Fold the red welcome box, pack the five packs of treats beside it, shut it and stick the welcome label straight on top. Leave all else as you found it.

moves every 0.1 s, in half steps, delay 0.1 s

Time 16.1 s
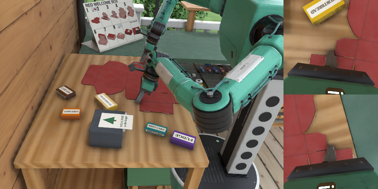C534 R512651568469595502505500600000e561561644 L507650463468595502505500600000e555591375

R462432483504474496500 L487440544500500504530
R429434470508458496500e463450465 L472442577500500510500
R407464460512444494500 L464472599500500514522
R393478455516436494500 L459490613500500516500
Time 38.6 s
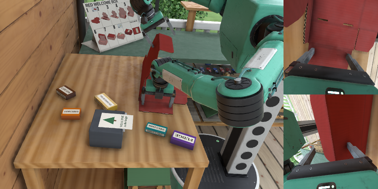C534 R529598527557582497418557504110e536542611 L528650459502597525600500495110e563574362

R380516505503500524500e483496464 L500522502500498502495
R382540505502500518500e479516463 L498490510
R394540505500500518500e481512464 L495460526500498502475
R430484504501500528500 L487456558
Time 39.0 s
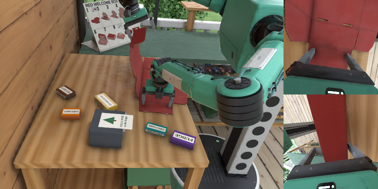C534 R504602528544590498410544504110e532544604 L528648460502597525600499495095e561573364

R478416503503500540487 L486474586502500502479
R536406501503500542500 L484494600
R580442498501500538474e545440551 L482504598500498500486e428508582
R610484495501500530500e543456551 L484520588
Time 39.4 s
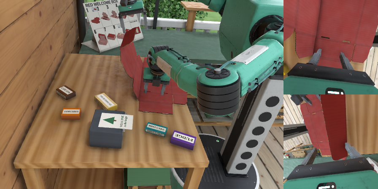C534 R503589528520598499402520504087e539531610 L524643477501597526600500495054e547574377

R624508493501500524483e535472541 L488534570
R630530489500500520500e525482527 L495538540
R626544485500500516482e512488512 L498532514
R620562479500500512500e496496492 L500526500
